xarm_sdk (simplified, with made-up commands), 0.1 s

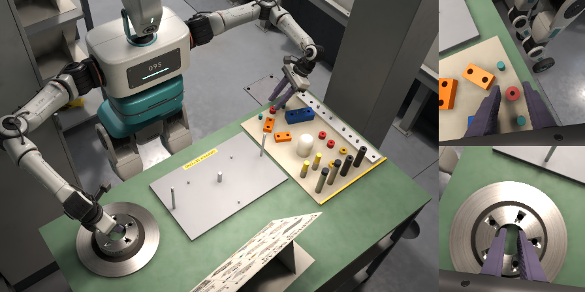R 482 -350 83, -9 33 -94, 97 26 0, 19. L 318 427 61, -13 -48 -87, -97 26 0, 40. Base. Camera 1218 -507 1414, -49 37 -79, 56 83 3
right.set_servo_cartesian([482.5, -350.3, 82.8, -180.0, -20.1, 104.9])
right.set_gripper_position(129)
left.set_servo_cartesian([317.8, 426.6, 61.4, 179.9, -30.0, -104.9])
left.set_gripper_position(265)
base.move(0.0, 0.0, 0.0)

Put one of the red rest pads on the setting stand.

right.set_servo_cartesian([482.1, -350.5, 78.3, -180.0, -20.0, 105.0])
left.set_servo_cartesian([318.2, 426.4, 56.5, 179.9, -30.0, -104.7])
base.move(-0.1, 0.1, 0.0)
